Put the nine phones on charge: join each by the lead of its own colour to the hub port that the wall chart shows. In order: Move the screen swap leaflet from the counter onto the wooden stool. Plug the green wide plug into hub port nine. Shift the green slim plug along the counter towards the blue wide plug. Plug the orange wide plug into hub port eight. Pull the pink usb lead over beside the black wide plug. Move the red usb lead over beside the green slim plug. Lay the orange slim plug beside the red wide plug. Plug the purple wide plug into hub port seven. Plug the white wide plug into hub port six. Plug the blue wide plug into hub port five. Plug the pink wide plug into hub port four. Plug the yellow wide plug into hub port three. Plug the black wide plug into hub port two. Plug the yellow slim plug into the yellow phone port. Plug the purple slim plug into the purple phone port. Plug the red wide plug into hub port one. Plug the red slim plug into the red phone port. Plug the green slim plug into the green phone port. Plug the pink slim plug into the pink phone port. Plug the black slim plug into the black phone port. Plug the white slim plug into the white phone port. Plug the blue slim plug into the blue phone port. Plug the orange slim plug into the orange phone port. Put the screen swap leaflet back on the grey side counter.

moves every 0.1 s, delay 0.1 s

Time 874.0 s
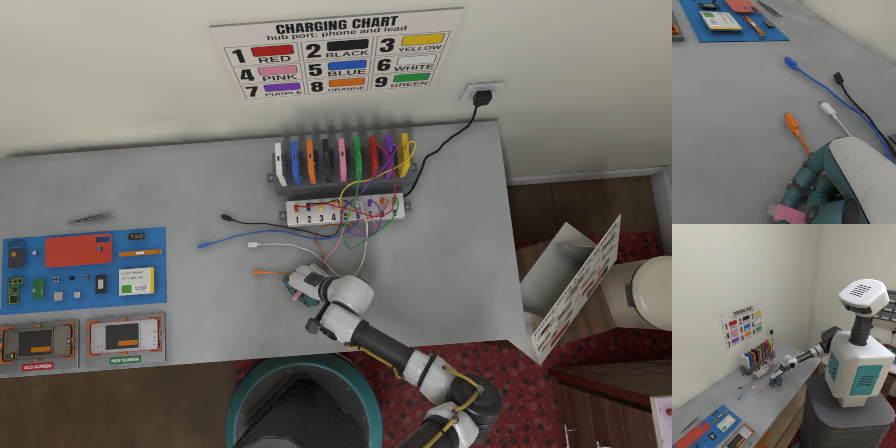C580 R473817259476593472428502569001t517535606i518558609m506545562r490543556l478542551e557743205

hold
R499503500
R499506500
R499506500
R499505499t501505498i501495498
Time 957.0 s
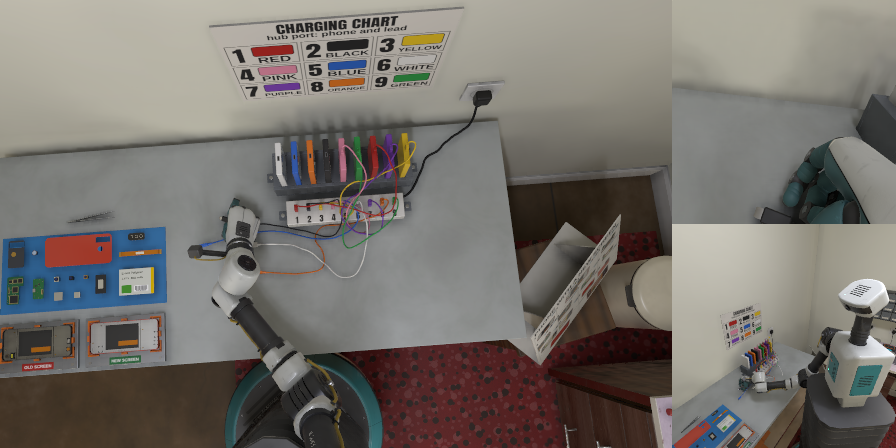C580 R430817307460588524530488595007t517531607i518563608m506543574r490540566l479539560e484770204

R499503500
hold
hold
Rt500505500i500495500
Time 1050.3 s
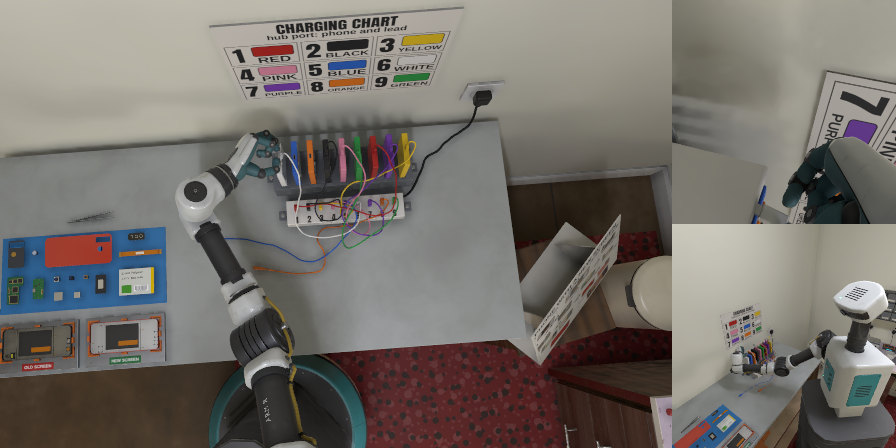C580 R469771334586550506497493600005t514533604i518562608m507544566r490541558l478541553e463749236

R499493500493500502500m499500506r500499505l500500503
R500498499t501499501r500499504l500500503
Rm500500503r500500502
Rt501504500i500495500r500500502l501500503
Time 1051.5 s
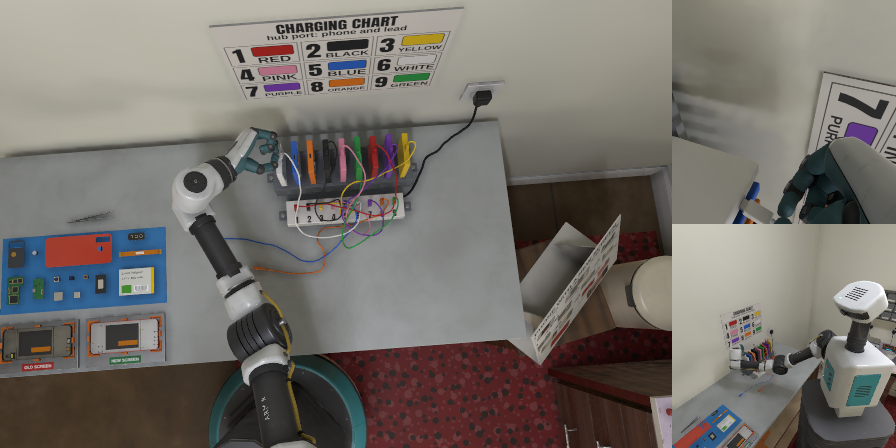C580 R469768334585552502497502600000t518536606i519553608m507543574r490540566l479539560e462746238

Rt500504501r500500501
Rt499503501r500500501l500500501
R500501499t500502498i500497498
Rt500502498m500500498r500500497l500500498
R500501499m500500497
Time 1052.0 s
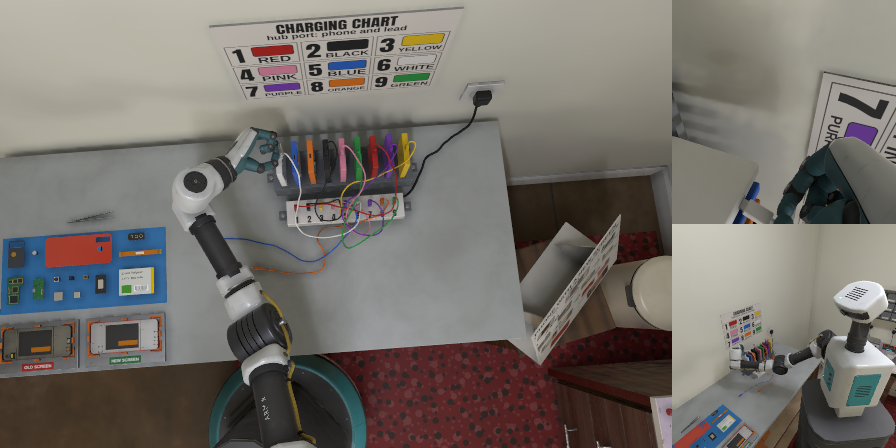C580 R469768335585552502497502600000t517540607i519552608m507544574r490540567l479539560e462746238

R500501499m500500497r500500497l501500497
R500503498m500500497r500500497l501500498
R500504498m500500497l500501498
R500505498r500501498
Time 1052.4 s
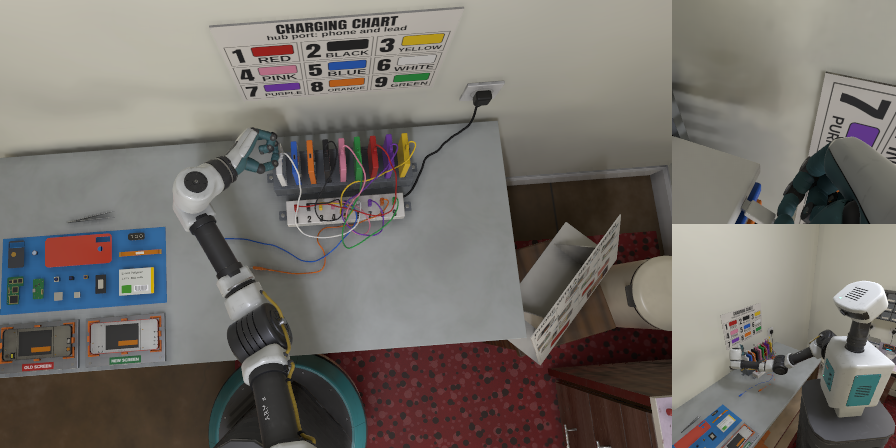C580 R469769335585552502497501600000t518540606i519551607m507544571r490540563l479539557e462746238

R501506498l500501499
R501507498499500500500r500501499
R501507498
R500506498
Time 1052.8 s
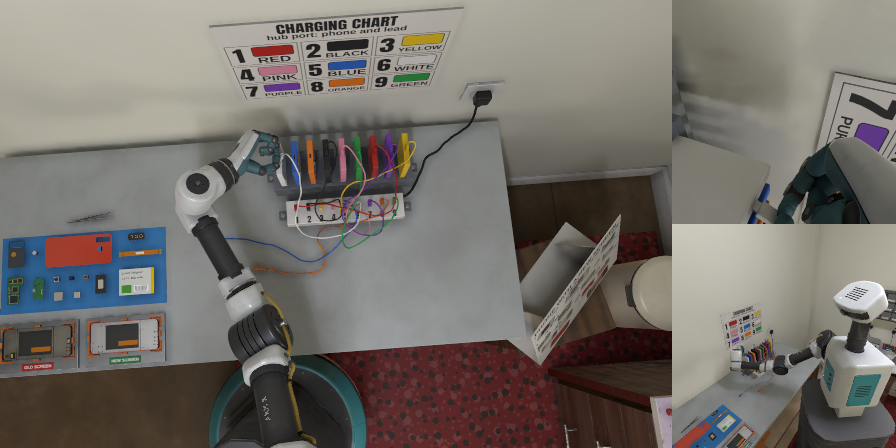C580 R469771334585552501497502600000t518540606i519551607m507544569r490541561l479540555e462747237

R500505498t501510494i502490494
Rt503518488i504483488m500500499r500500499l500500499
R500501499t504522484i505480484m500500497r500501498l500501498
Rr500501497
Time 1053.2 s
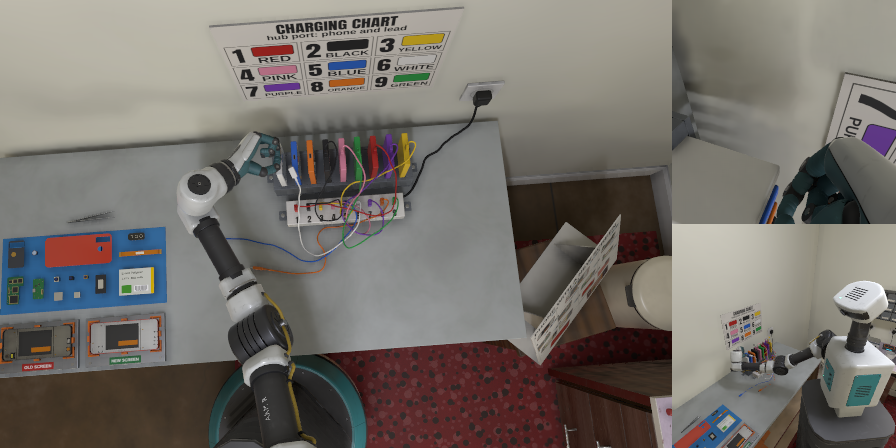C580 R470773334585552501497502600000t517540606i520550607m507544568r490541561l479540555e462747237

Rt504523484m500500497l500501498
Rm500500497r500501497l500501498
Rt504521484i505483485m500501498
Rt503518487i504486488
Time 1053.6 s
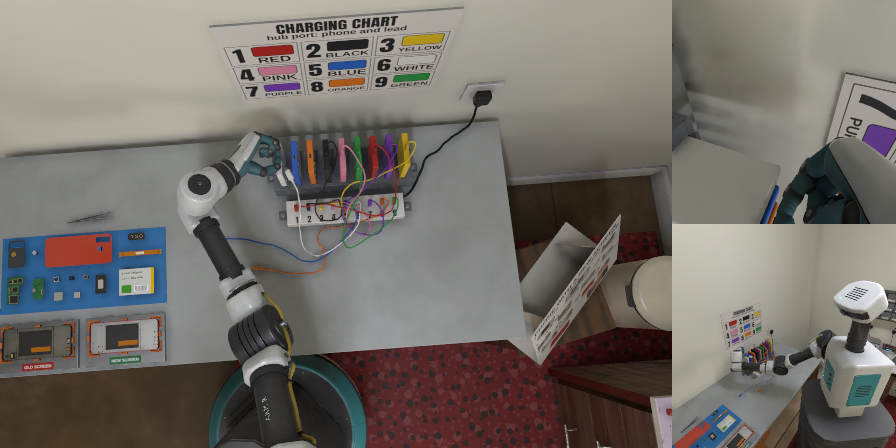C580 R470773334585552501497502600000t517541606i519550607m507544565r490542558l478542552e462747237

Rl501499500
Rt503516488i504487489m500501498r499501498l500500498
Rt502513490i503489491m500501497
Rt501508493i502494494r500501498
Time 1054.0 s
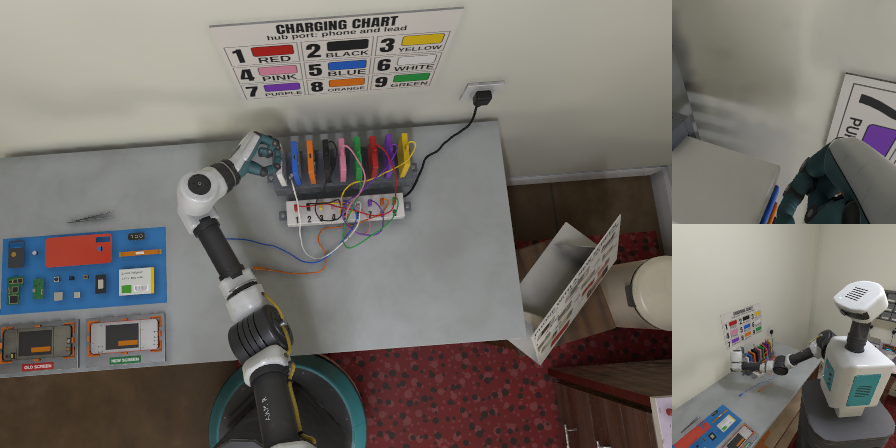C580 R470773334585552501497502600000t517541606i519550607m507545563r490543556l478542551e462747237

Rt501503497i502498498m500501497r500501498l500501498
Rt500499499i501502500m500500499r500501499l500501499
Rm500499503r500499502l501499502
Rm500498505r500499504l501498504
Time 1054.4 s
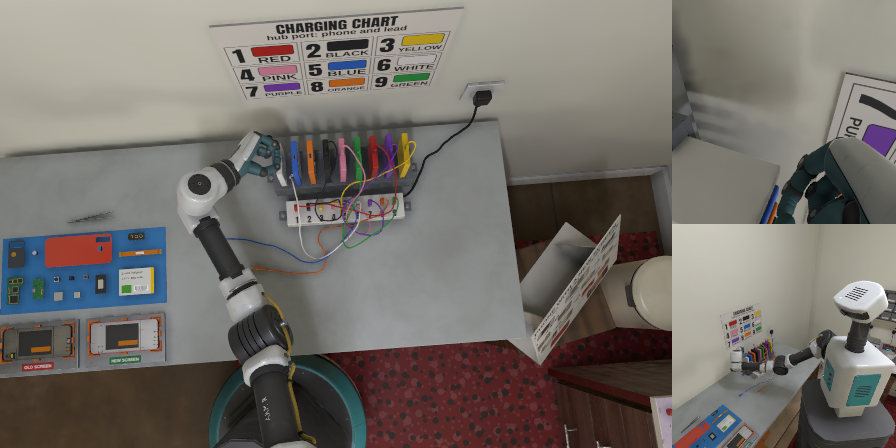C580 R470773334585552501497502600000t518540605i521551606m507546560r490544554l477543549e462747237

Rt500504498i500497498m499498506r500498505l501498505
Rt502512492i502489492l501499503
R499499499t503516489i502485489
R493493498t502510493i502491493m500500502r500500502l501500501
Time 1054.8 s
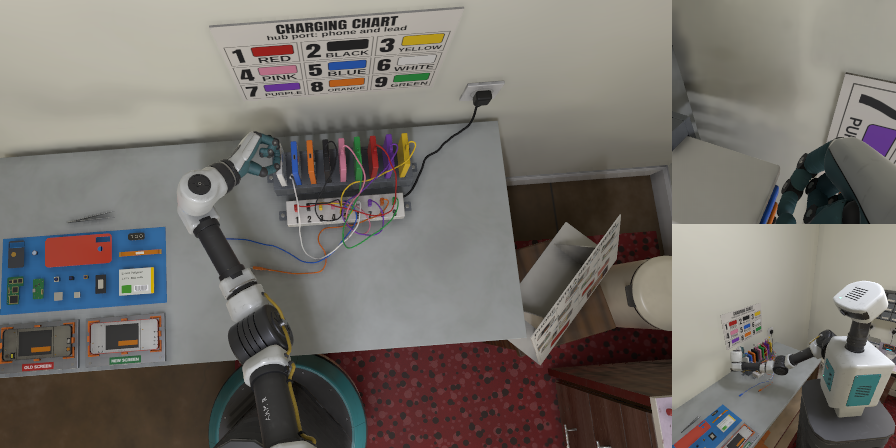C580 R470773334585552501497502600000t517541604i520552606m506544566r490542559l478541553e462747237

R485485498t501498500i500504500r500500503l500500503
R479479498t500488502i499514503m500500507r500500504l500500503
R477478498t500486502i499515503l500500503
R484483496505504504500t500490502i499511502m500500505r500500502
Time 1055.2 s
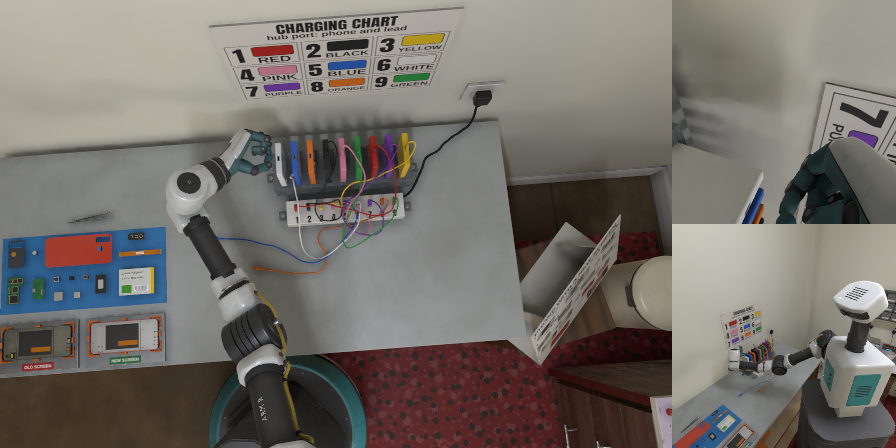C580 R463767334585553501497502600002t517535605i519559607m506543571r490542563l478540557e457744238

R493491494511509510500m500500502r500500502l500500502
R502498490516514515500t500500501i499500500
R507502486519518518500t500501500r500499501l500499501
R510505482521520519500i500498500r500499501
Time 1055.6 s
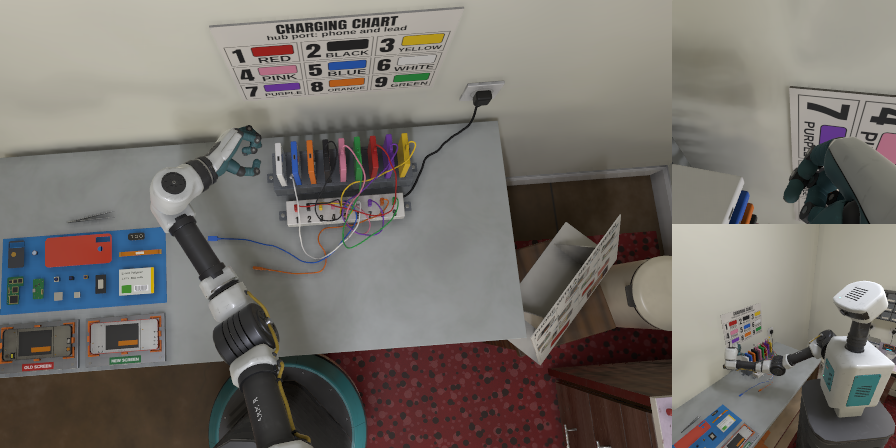C580 R460763332578563500509489599012t517528606i518566608m506543574r490542565l478540559e456744238

R511507480521521520500t500501500
R512508480521521520500t500501500r500499501l501499501
R513508480521521519500t500501500i500499500
R513509479521521519500t500501500
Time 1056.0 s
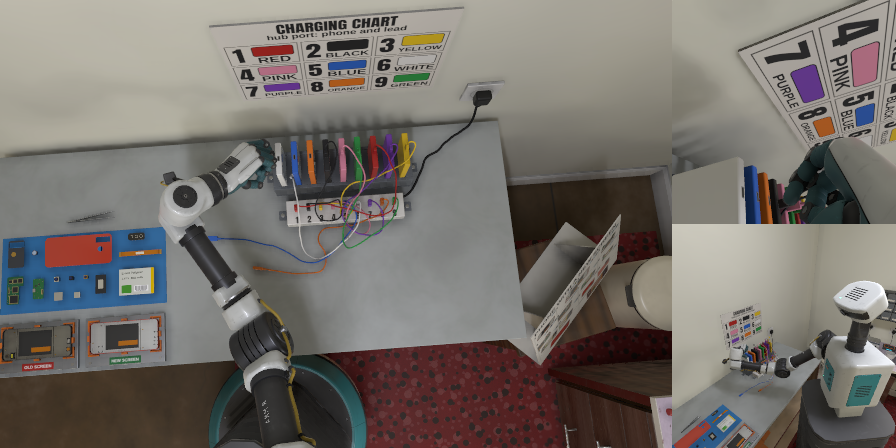C580 R464767324557582503543468584010t517529606i518565608m506543574r490540566l478539559e463751233

R513510479522521519500
R513511479521520519500t500501500i500499500
R512511480521520519500
R511511483520520519500
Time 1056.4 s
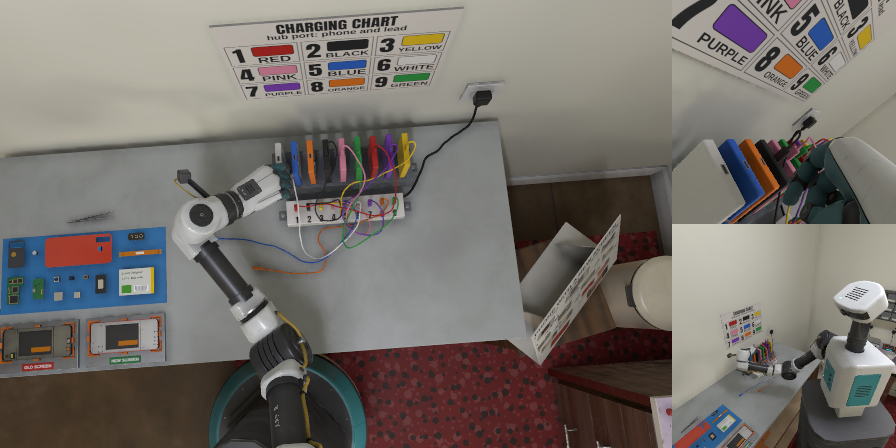C580 R469771316535592517574462555008t517530606i518564608m506543574r490540566l479539560e472758227

R510512488518518517500
R508518496513512512500
R506525504507507507500
R505525508
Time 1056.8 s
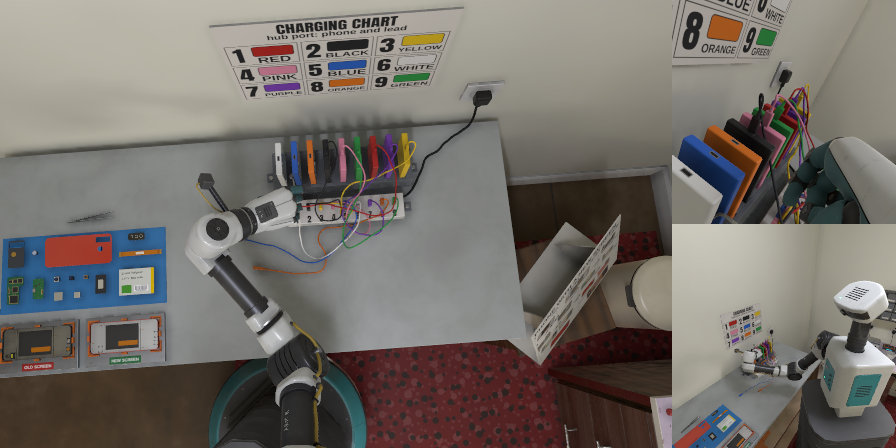C580 R472777312519592535592471526008t517531606i518563608m506543574r490540566l479539560e479762223

R503521507
R502513504
hold
R500500499501500500500
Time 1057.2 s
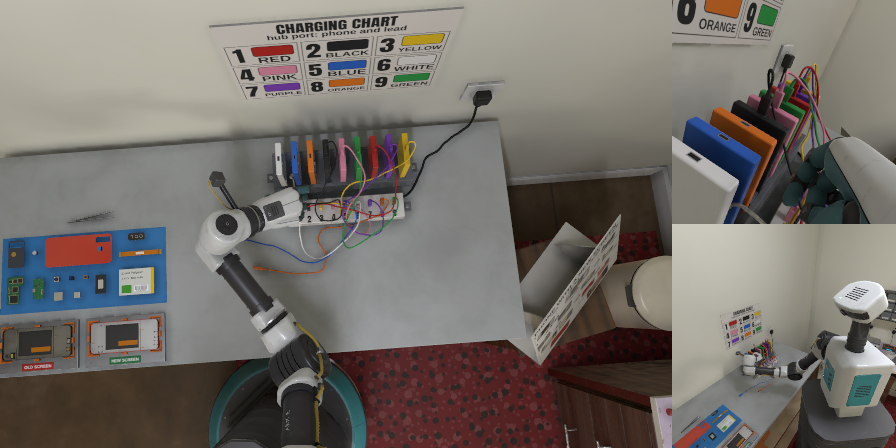C580 R474786315518592536593473523008t517531606i518563608m506543574r490540566l479539560e479762223

R499500499
hold
hold
R501506502
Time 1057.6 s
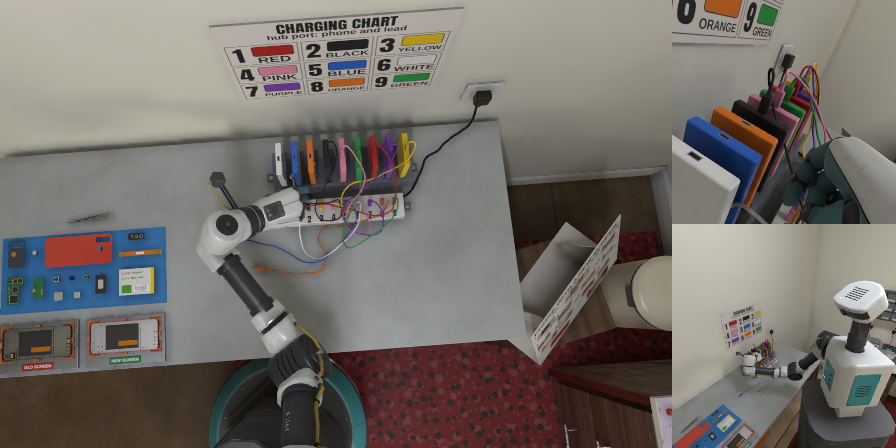C580 R474786315518591536593473522008t517531606i518563608m506543574r490540566l479539560e479762222

R502512504
R502514505
R501511504
R501508503
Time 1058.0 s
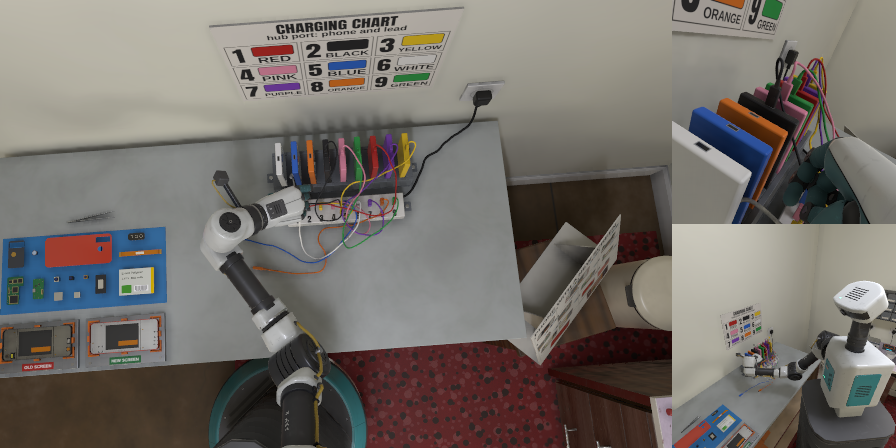C580 R475790317518591536593472522008t517531606i518563608m506543574r490540566l479539560e479762223

R501507502
hold
hold
hold
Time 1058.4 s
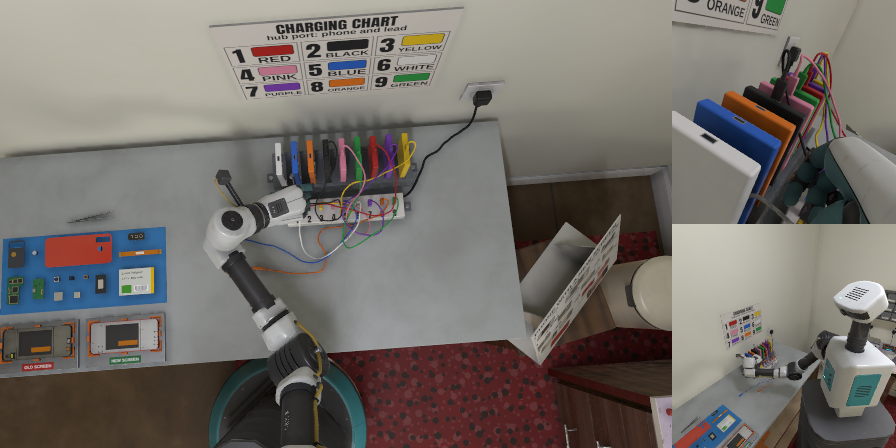C580 R475792318518591536593473522008t517531606i518563608m506543574r490540566l479539560e479762223

Rt500504500i500495500
hold
Ri500495500
Rt500502500i501495500
Rt500502500i501495500
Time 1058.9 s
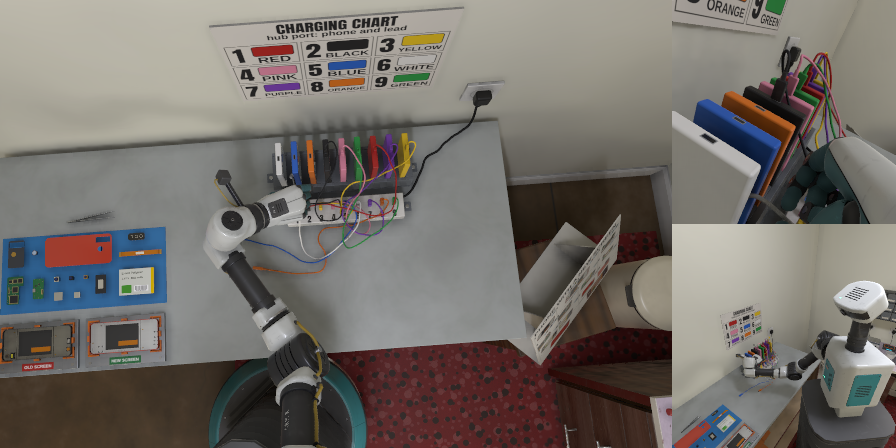C580 R475792318518591536593473523001t517535606i518559608m506543574r490540566l479539560e479762223

Rt500499500i501495500
Rt500498500
Rt500502499i500497498r500500499l500500499
Rt500503500i500496499r500501500
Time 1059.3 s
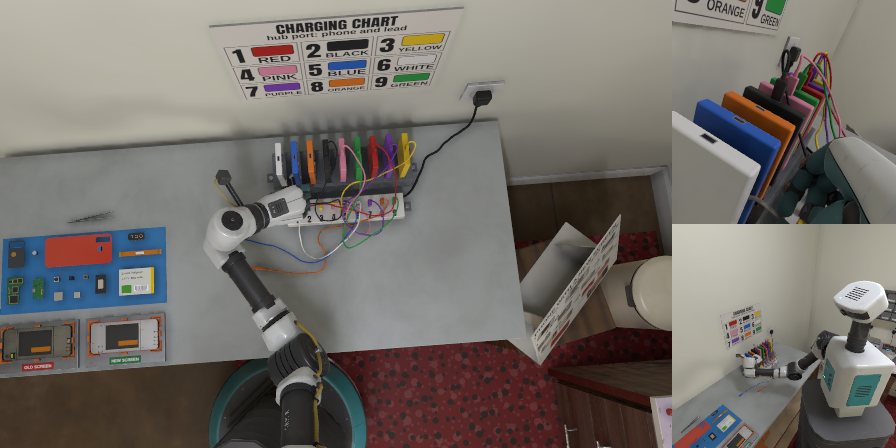C580 R475792318518591536593473523000t517534606i519553608m506543574r490540566l479539560e479762223

Rt500505500i500495499r500501500
hold
Rt500505500i501496499l500500501
Rt500501499i500499499r500499500
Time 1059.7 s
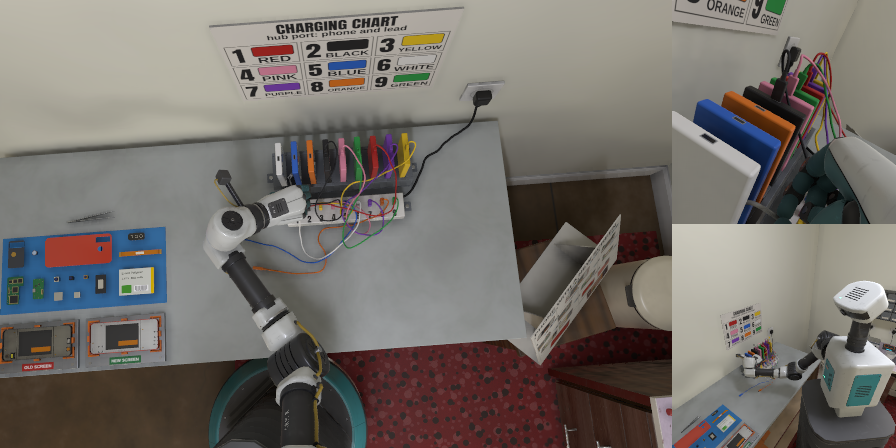C580 R475792318518591536593473522000t517537607i519551608m506543574r490541566l479539559e479762223

Rt501506496i501494496m500500499r500500499l500501499
Rt502510494i502490493m500500497r500500497l501500497
Rt502513493i503488492l501500497
Rm500500497r500500497l501501497
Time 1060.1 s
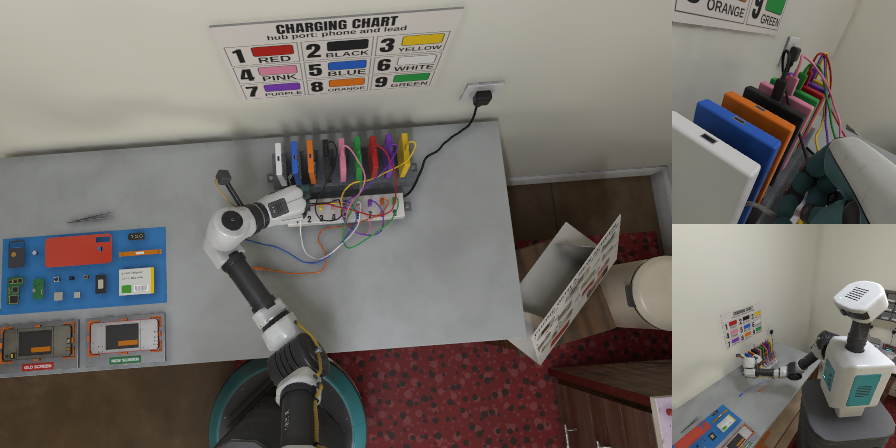C580 R475792318518591536593473522000t517538607i519550608m506543572r490541564l479539558e479762223

R500499498m500500497r500500497l501500497
R500494494m500500497l500500498
R500491491m500500497r500500497l500500498
R500490491m500500497l500500498
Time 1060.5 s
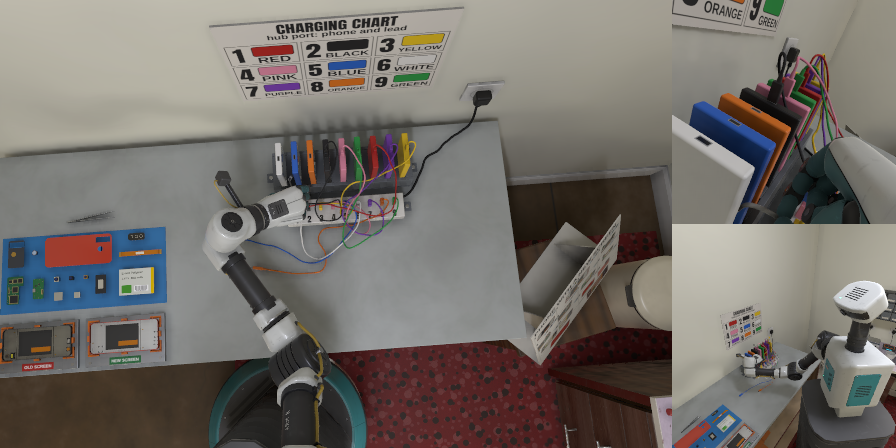C580 R475790317518591536594473522000t517538607i519550608m506544568r490540561l479539555e479762223

R500492493m500500497r500501497l500501498
R500496496m500500497l500501498
R500499498m500500497r500501498
Rm500501498r499501498l500501499
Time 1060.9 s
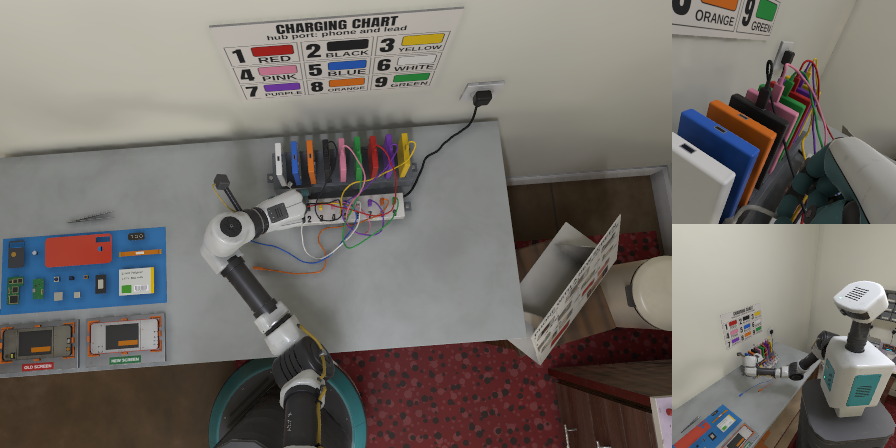C580 R476788315518591536593473523000t517538607i519550608m507544565r490541558l479540552e481763221

Rl500501499
Rm500501499r499501499
Rr500501499
R500497496499500500500
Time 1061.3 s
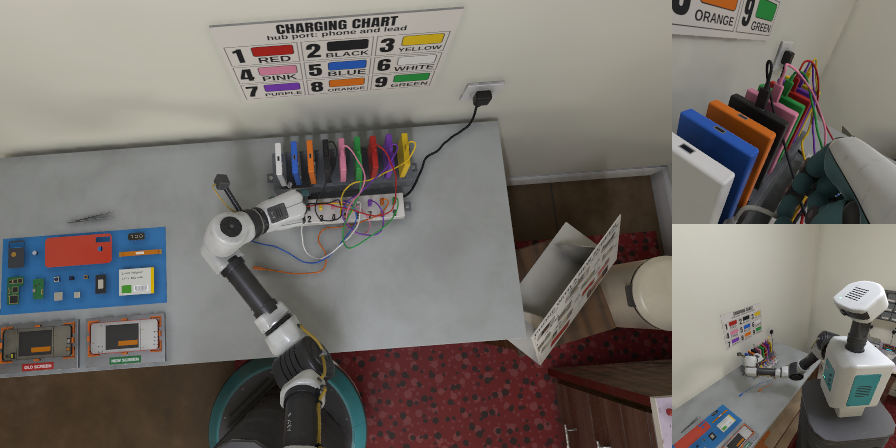C580 R476788315518591536593473523000t517538607i519550608m507545563r490542556l478541551e481763221

R500491491499500501500
R500487488499500502500
R500486486
R498487483499497503500
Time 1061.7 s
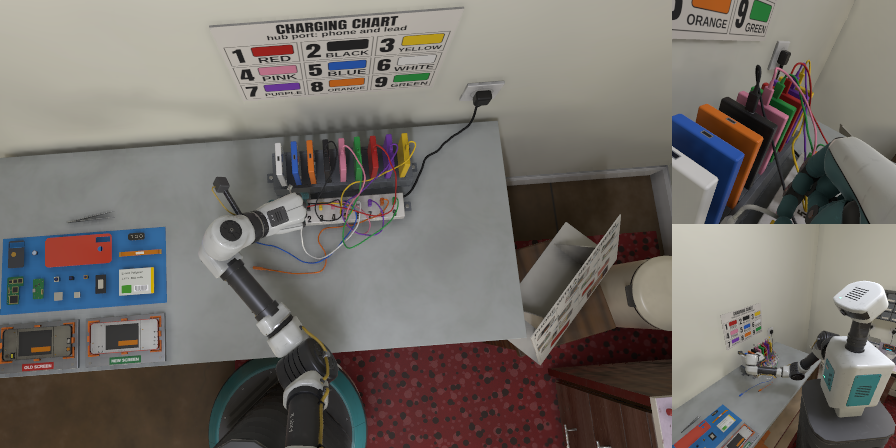C580 R476784311516592535594475523000t517538607i519550608m507545563r490543556l478541551e483764221

R494490480498493504500
R491492476498489506500
R488492472498486507500
R485496473497482506500
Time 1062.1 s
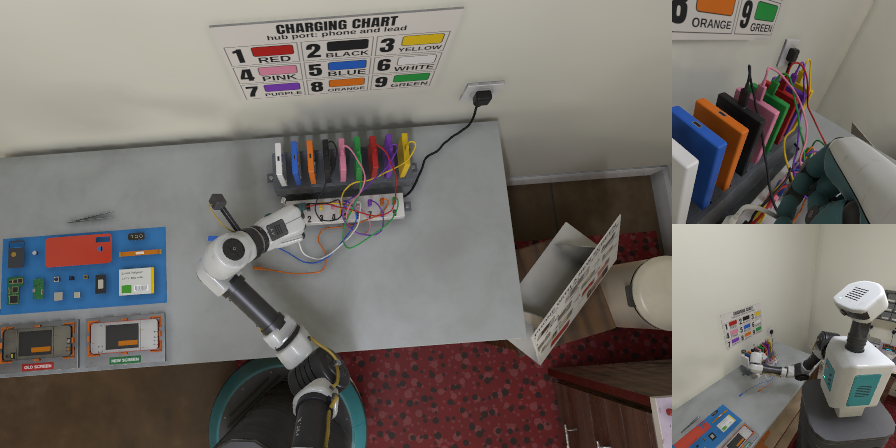C580 R472779303506594535592482534000t517538607i519550608m507545563r490543556l478541551e488766216

R481503478497479504500
R476509480497474504500
R473512480497470504500
R472514480497469504500
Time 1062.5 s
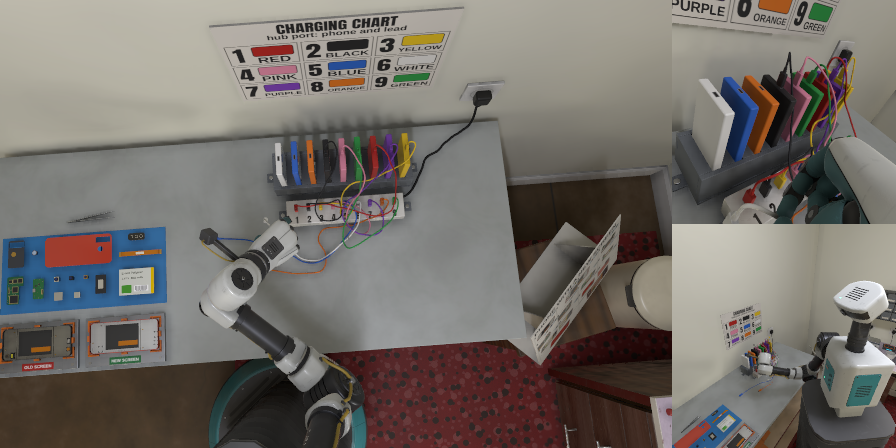C580 R463781293489595529576490564000t517538607i519550608m507545563r490543556l478541551e496769207

R472515481497471503500
R474516486497473502500
R476519491497474502500
R478522495497475502500
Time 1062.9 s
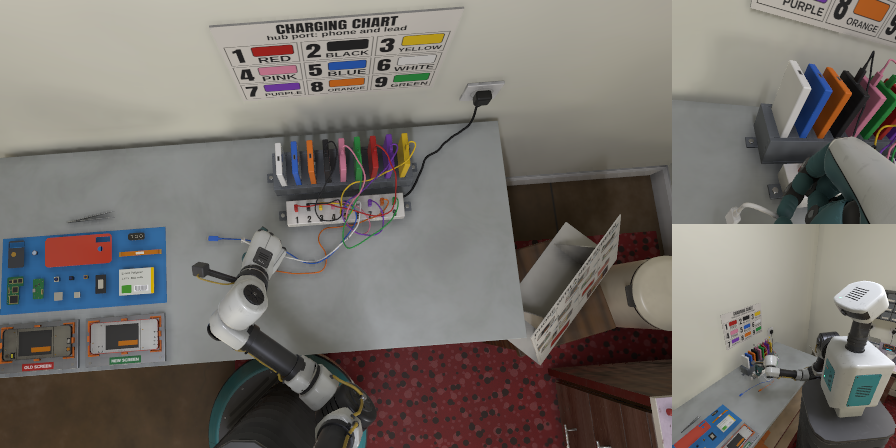C580 R451787286475595517544495590000t517538607i519550608m507545563r490543556l478541551e502770198

R479523496497477501500
R481519496498480501500
R485515497499484501500
R491510498499490501500
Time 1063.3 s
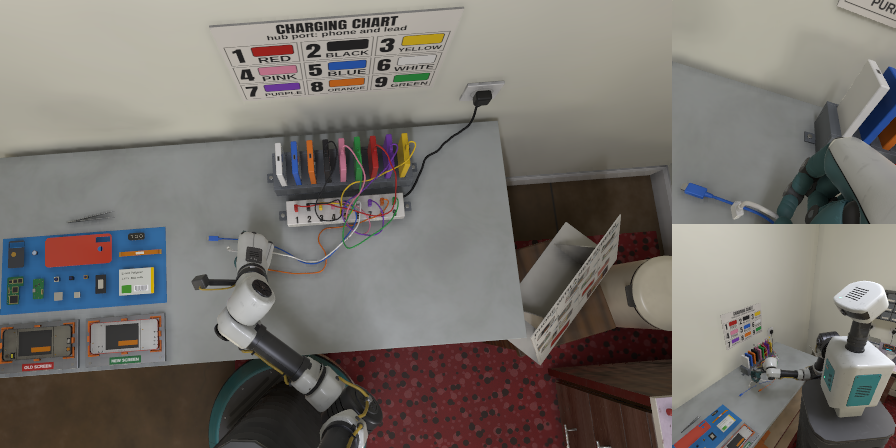C580 R443795284470595505514499599000t517538607i519550608m507545563r490543556l478541551e504770197

hold
hold
hold
hold
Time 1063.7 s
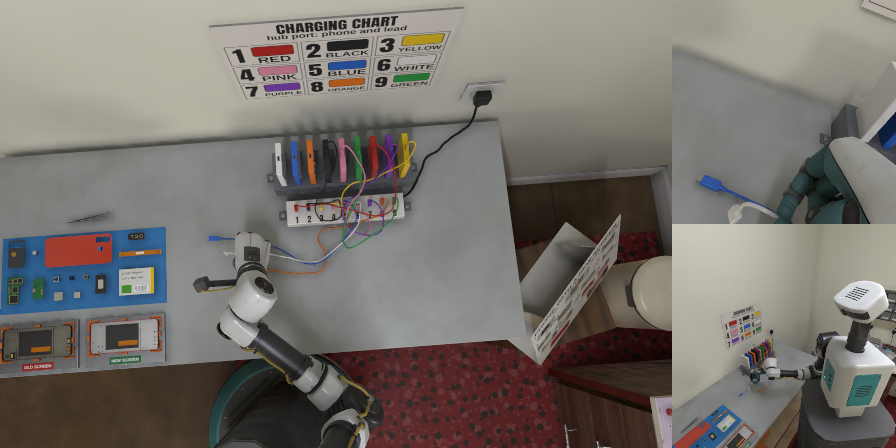C580 R442797284469595502508500600000t517538607i519550608m507545563r490543556l478541551e505770197

hold
hold
R499501500
hold
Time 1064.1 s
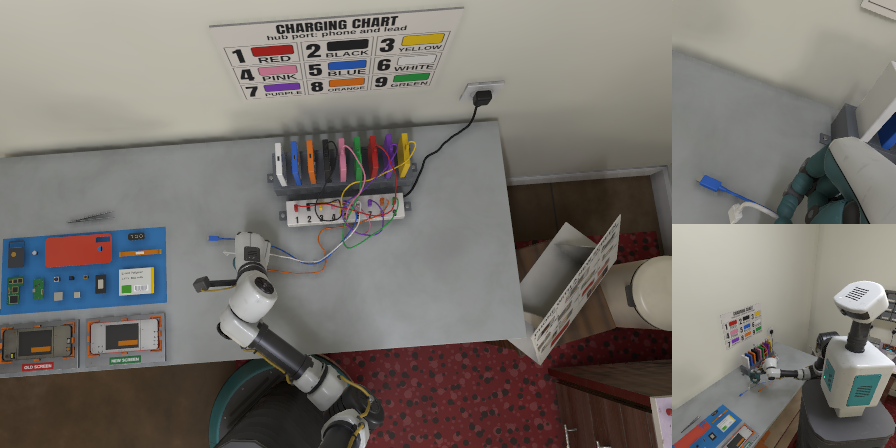C580 R442797284469595502508500600000t517538607i519550608m507545563r490543556l478541551e505770197

hold
R499502500
R498510500500499500500
R497518499
